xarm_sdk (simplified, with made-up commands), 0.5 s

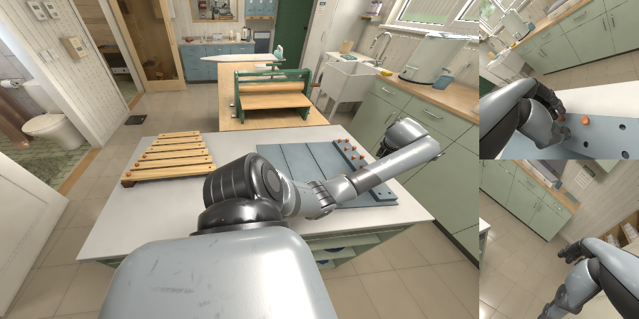R 586 -68 339, 0 0 -100, 100 0 0, 96, tips 17 -13 122, 29 106 123, 6 107 125, -18 107 121. L 694 457 112, 1 -2 -100, -82 -57 1, 22, tips 17 -27 124, 25 -66 125, 6 -66 125, -13 -40 67. Base. Head 83 45. Camera 60 81 587, 8 71 -70, 99 -12 0
right.set_servo_cartesian([585.9, -68.2, 339.2, -180.0, 0.0, 90.0])
right.set_gripper_position(850)
right.move_thumb(16.8, -12.7, 121.9)
right.move_index(29.1, 106.0, 123.5)
right.move_middle(5.6, 107.0, 124.6)
right.move_ring(-18.0, 106.8, 121.1)
left.set_servo_cartesian([693.8, 457.5, 112.4, 179.6, -1.2, -55.1])
left.set_gripper_position(197)
left.move_thumb(16.9, -27.2, 123.9)
left.move_index(25.2, -65.9, 124.9)
left.move_middle(5.6, -66.0, 124.7)
left.move_ring(-13.1, -40.1, 66.8)
base.move(0.0, 0.0, 0.0)
head.move(83.1, 44.7)

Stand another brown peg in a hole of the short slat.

right.set_servo_cartesian([585.7, -68.2, 339.2, -180.0, 0.0, 90.0])
left.set_servo_cartesian([710.6, 444.0, 101.8, 180.0, -1.5, -55.3])
left.move_thumb(17.0, -27.2, 123.9)
left.move_index(25.1, -66.1, 125.0)
left.move_middle(5.6, -66.0, 124.6)
left.move_ring(-13.3, -39.9, 66.2)
base.move(0.1, 0.0, 0.0)
